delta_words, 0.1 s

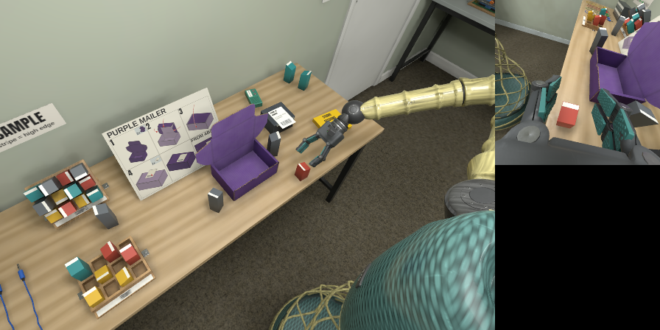R 266 905 660, -67 60 -44, -56 -1 83, 66. Base. Camera 1053, 3 83 56, 100 -4 0

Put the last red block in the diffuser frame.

R right 8 down 12 away 6 tipaway 0 B500500500
